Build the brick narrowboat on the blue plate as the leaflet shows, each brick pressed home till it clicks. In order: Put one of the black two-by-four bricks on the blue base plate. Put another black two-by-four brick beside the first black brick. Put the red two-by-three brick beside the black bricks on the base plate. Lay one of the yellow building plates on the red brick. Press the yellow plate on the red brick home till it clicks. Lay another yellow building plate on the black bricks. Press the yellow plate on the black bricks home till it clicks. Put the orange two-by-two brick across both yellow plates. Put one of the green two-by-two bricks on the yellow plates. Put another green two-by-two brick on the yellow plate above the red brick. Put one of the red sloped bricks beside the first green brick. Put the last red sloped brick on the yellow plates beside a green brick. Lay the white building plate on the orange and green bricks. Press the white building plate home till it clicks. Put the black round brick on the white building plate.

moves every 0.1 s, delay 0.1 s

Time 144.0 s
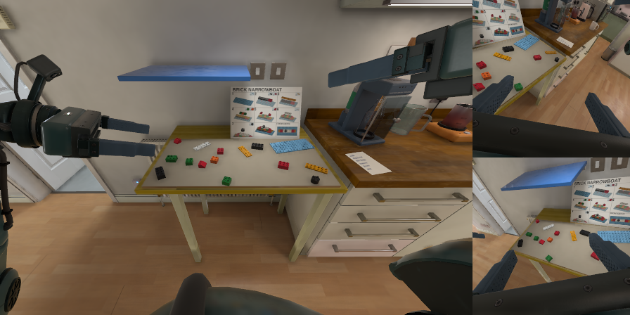C537 R549512326448538577584505554110e626548282 L457538324581540543550490414110e396582267 E487537

hold
L499501501500499500500
L497507506498496501500e495499495
L494516513496490503500e488497489
L489527520495484504500e481495481
L482536523495480505500e476493473
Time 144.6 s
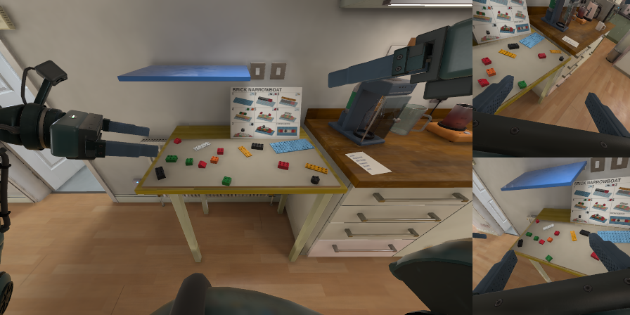C537 R549512326448538577584505554110e626548282 L456542327577543548557489419110e393582265 E487537

L476543523495477506500e473489468
L471547519497477507500e473485465
L469548513498480508500e474483464
L469545506499483508500e477481465
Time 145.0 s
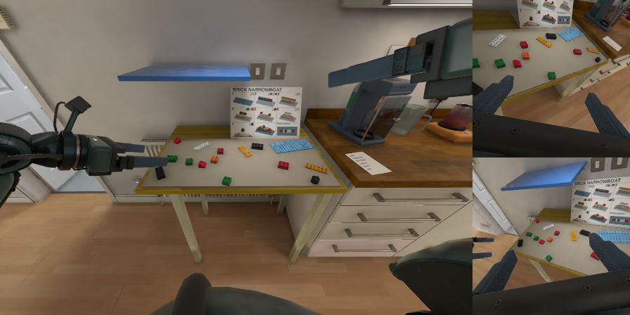C537 R549512326448538577584505554110e626548282 L446560336554552566581490442110e382577252 E487537

L473539500500487507500e482482469
L479530497501491505500e487485475
L486520496500495503500e491489483
L493510498500498502500e496494493
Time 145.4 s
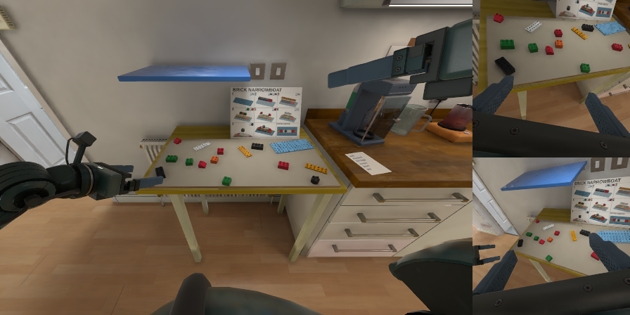C537 R549512326448538577584505554110e626549282 L435577337534557575592499460110e374570239 E487537

L497503500500499501500
L500500500
hold
hold
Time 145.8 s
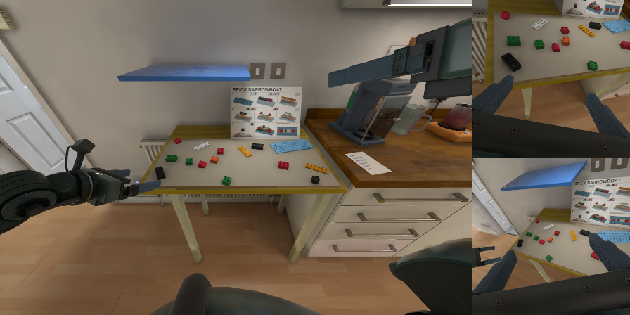C537 R549512326448538577584505554110e626548282 L433579337531557576592500462110e373568237 E487537

B502499498
B508495492
B517489483
B526482474
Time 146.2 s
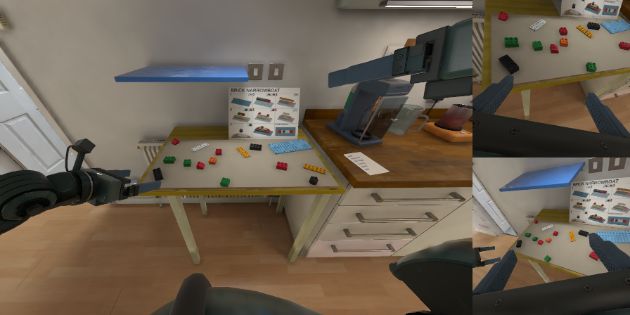C537 R549512326448538577584505554110e625548282 L433579337531557576592500462110e373568235 E487537

B534476465
B541471458
B546467453
B550464449
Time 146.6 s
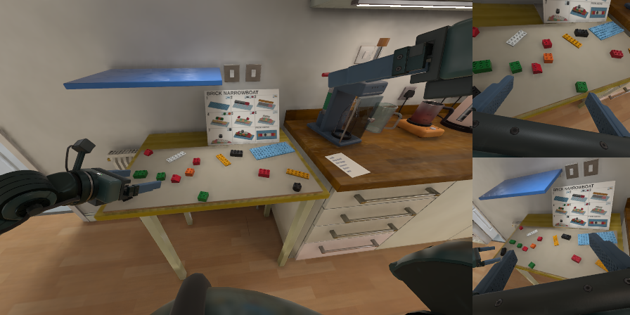C537 R549512326448538577584505554110e624548281 L433579337531557576592500462110e372568232 E487537

B551463447
B552462446
B550463448
B547466451
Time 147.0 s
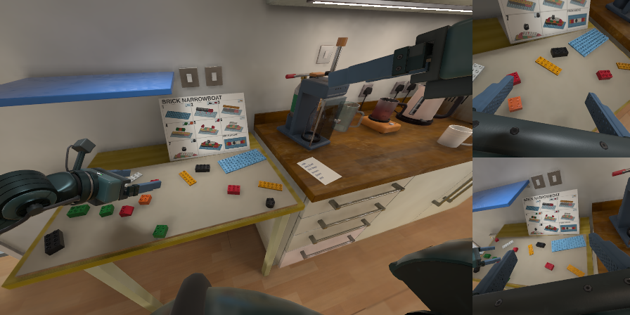C537 R549512326448538577584505554110e623548281 L433579337531557576592500462110e372568231 E487537

B542470456
B536475462
B528480470
B520486479
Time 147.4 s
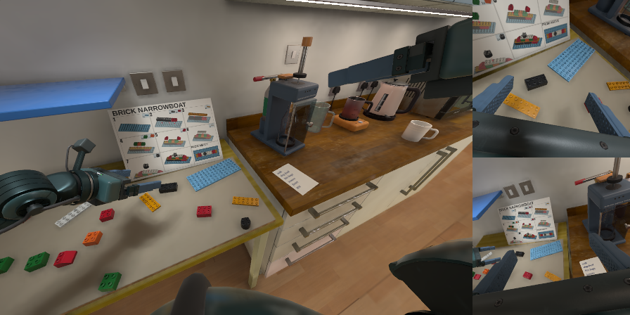C537 R549512326448538577584506554110e624548281 L433579337531558576592500462110e372568233 E487537

B511492489
hold
hold
hold
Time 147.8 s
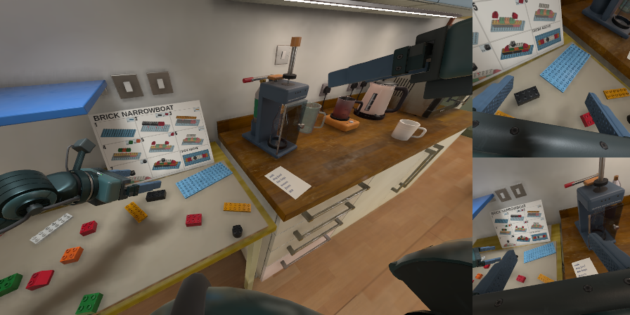C537 R549512326448538577584506554110e626548282 L433579337531558576592500462110e373568237 E487537

hold
hold
R500502500 L500502500
R500508500e500508500 L500508500e500508500
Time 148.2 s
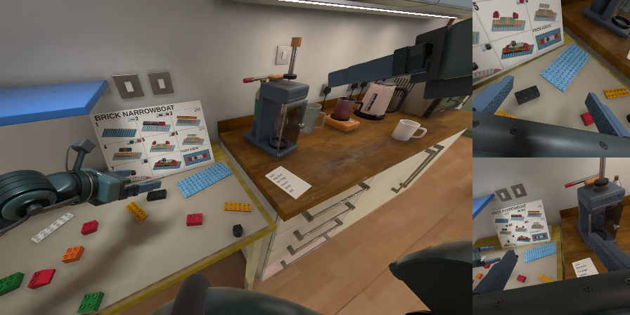C537 R549512326448538577584505554110e626548282 L433579337531557576592500462110e373568237 E487537

R500517500e500516500 L500517500e500517500
R500523500e499523501 L500523500e500522500
R500524500e498526502 L500524500e500522499
R500523500e498525502 L500523500e500521499
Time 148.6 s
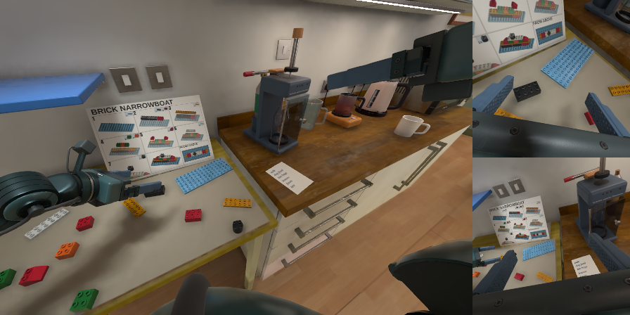C537 R549513326448538577584505554110e625548282 L433580337531557576592500462110e373567237 E487537

R500518500e501517499 L500518500e500519501
R500509500e504506495 L500509500e500514502
hold
hold
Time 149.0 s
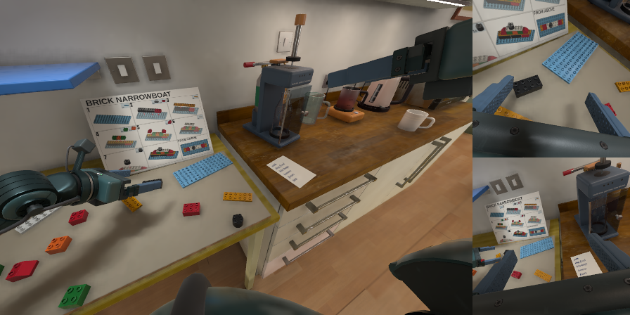C537 R549512326448538577584505554110e626548282 L433579337531557576592500462110e373568237 E487537

hold
hold
L500501500
E511502
E535506
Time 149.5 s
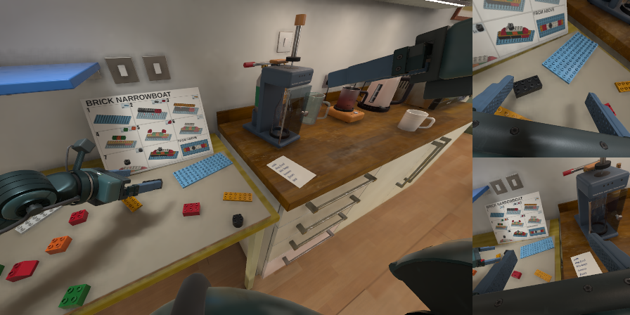C537 R549512326448538577584505554110e626548282 L433579337531557576592500462110e373568237 E487537

E569512
E601518
E624523
E633524
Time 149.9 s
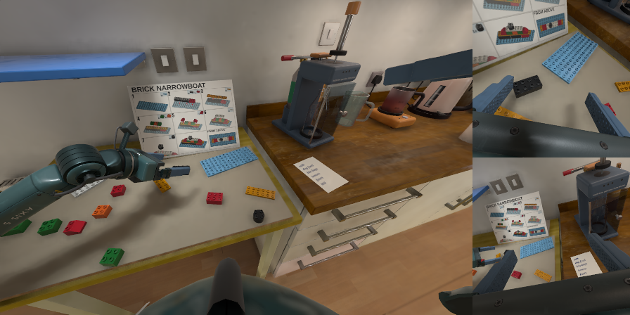C540 R570511313468538587594505532110e634547251 L460578350548557566581500441110e378568267 E501540

E628523
E608520
E577514
hold
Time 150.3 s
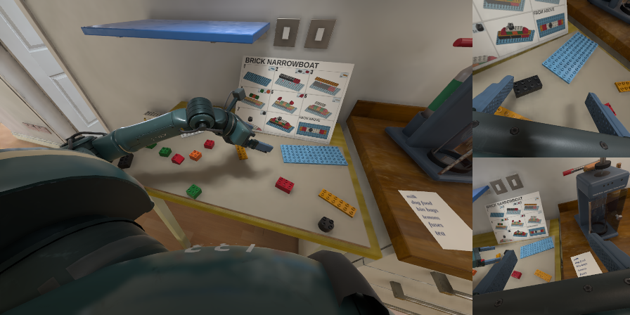C545 R602509266518538591597505478110e625546180 L528577356576557531538500407110e415566328 E533545

hold
hold
hold
hold
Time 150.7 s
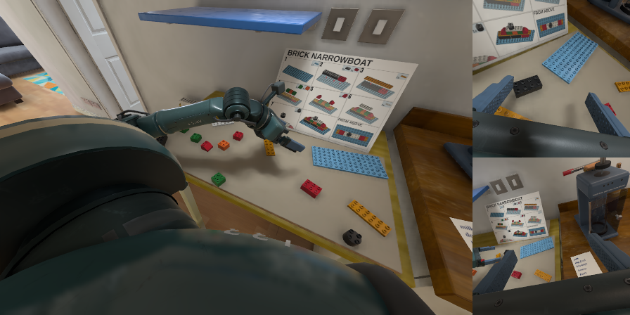C547 R605509251531538587593505464110e615545163 L545576351579557520524500403110e429566340 E541547

hold
hold
L487501502500499500460
L473502505500498501460
L460502508499496501460
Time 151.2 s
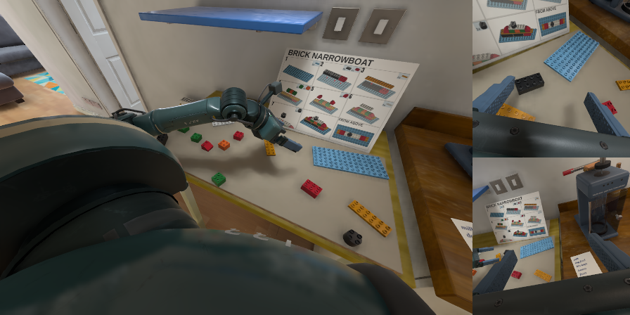C547 R605509251531538587593506464110e615545163 L542577352579558520525500403102e427564339 E541547

L453503509499494502460
L449504510500492502460
L448504510500491502466e465413471
L447503510499490502500e477417466
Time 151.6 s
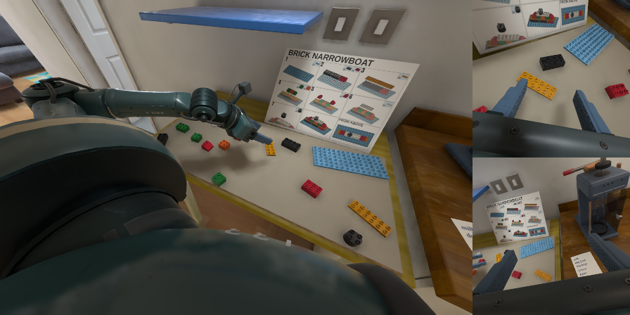C547 R605509251531538587593505464110e615545163 L521578356575559528534500406066e408542331 E541547

L446502511499488502500
L446503512499486502500
L446504512499484502500
L446504512499483502500
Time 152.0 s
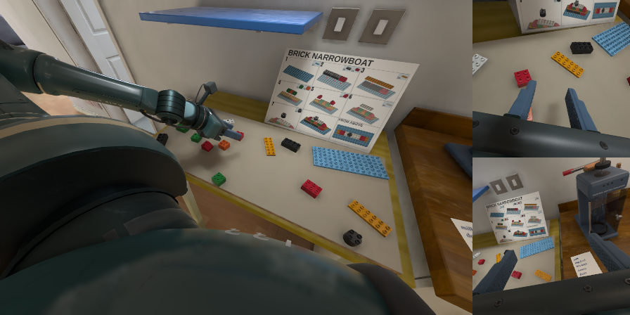C547 R605509251531538587593505464110e615545163 L498579360567562540552500414045e399513315 E541547

L447504511499482502500
L450504510499482502500
L453504510499482502500
L455503510498482502500
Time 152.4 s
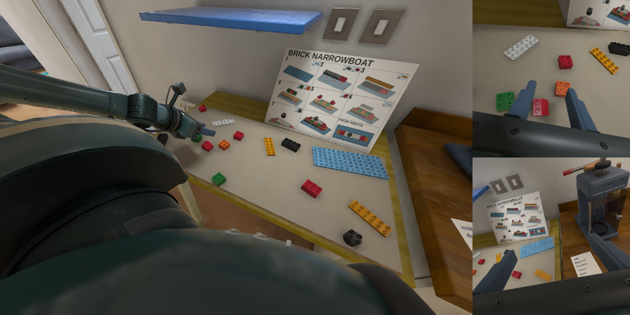C547 R605509251531538587593505464110e615545163 L475581365553564556572500431045e393509299 E541547

L456503509498481501500e495498476
L458503508499481501500
L460502508499482501500
L461502508499482502500
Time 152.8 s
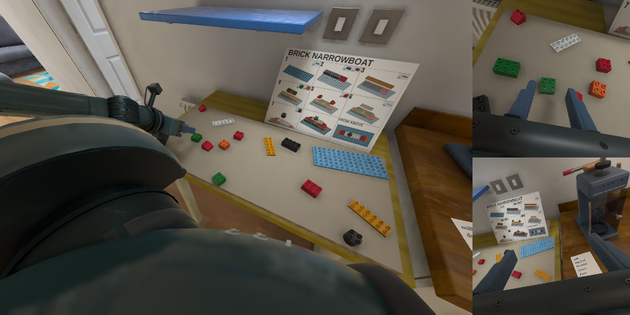C547 R605509251531538587593505464110e615545163 L456582369535566567589499454045e390509288 E541547

L462503507499481501500
L464504507499481501500
L465504506499482501500e498505494
L468506505499483501500
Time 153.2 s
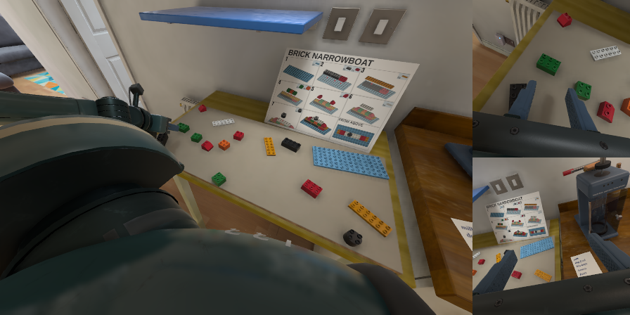C547 R605509251531538587593505464110e615545163 L440583372515567573598500480045e388512282 E541547

L472508504499485500500
L481513503499489500500
L489515502500493500500
L495510501500497501500
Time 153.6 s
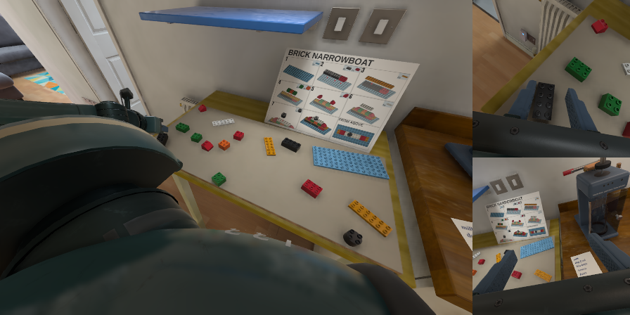C547 R605509251531538587593505464110e615545162 L429588373500568573600500500045e387516281 E541547

hold
hold
L501500500
L501502500
L500508499500499500500
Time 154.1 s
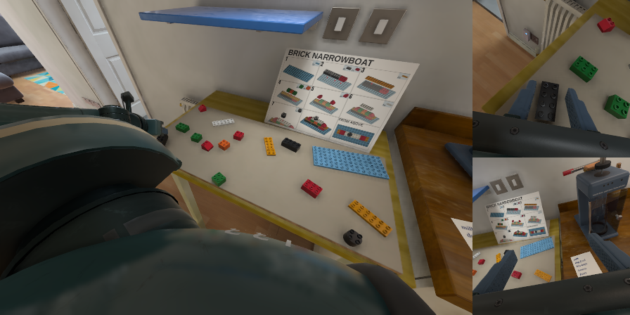C547 R605509251531538587593505464110e615545162 L428590373498568573600500502045e387518282 E541547

L500514498
L500516498500499500500
L500513499
L500507500
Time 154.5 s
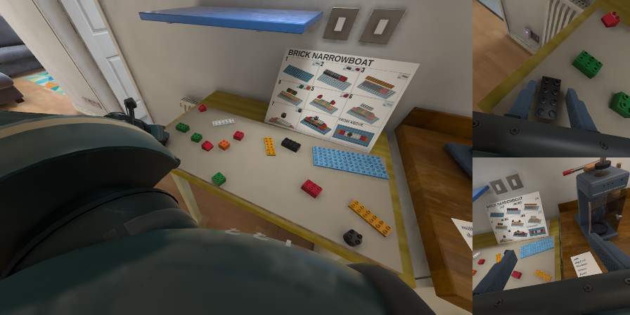C547 R605509251531538587593505464110e615545162 L429595373498568573600500503045e386521283 E541547

hold
hold
L500501500500500500460
L500501500500500500460
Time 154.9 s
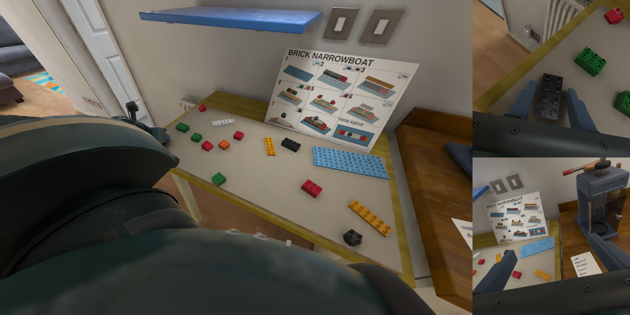C547 R605509251531538587593505464110e615545162 L428596373497568573600500503045e386522284 E541547

L500500500500500500460
hold
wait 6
L499500500
hold
